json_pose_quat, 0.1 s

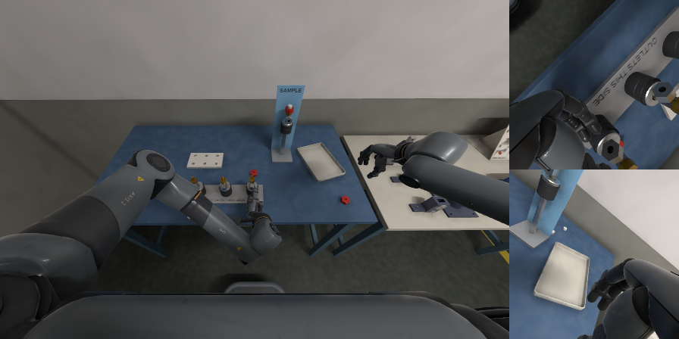R 501 -401 223, 0 1 -100, 100 0 0, 43, tips 16 17 123, 26 77 124, 6 76 124, -13 40 67. L 468 5 90, 100 0 0, 0 -21 98, 39, tips 17 -19 124, 26 -75 125, 6 -75 124, -13 -41 67. Base. Head 0 52. Camera 126 0 696, 62 0 -79, 0 -100 0
{"right": {"position": [0.501, -0.401, 0.223], "rotation": [0.003, -0.709, -0.706, -0.001], "gripper": 0.043, "thumb": [0.016, 0.017, 0.123], "index": [0.026, 0.077, 0.124], "middle": [0.006, 0.076, 0.124], "ring": [-0.013, 0.040, 0.067]}, "left": {"position": [0.468, 0.005, 0.090], "rotation": [0.444, 0.550, 0.442, 0.552], "gripper": 0.039, "thumb": [0.017, -0.019, 0.124], "index": [0.026, -0.075, 0.125], "middle": [0.006, -0.075, 0.124], "ring": [-0.013, -0.041, 0.067]}, "base": [0.000, 0.000, 0.000], "head": [0.000, 0.907]}

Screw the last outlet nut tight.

{"right": {"thumb": [0.017, 0.017, 0.124], "ring": [-0.013, 0.040, 0.066]}, "left": {"position": [0.472, 0.010, 0.090], "rotation": [0.452, 0.560, 0.434, 0.541], "ring": [-0.013, -0.041, 0.066]}}
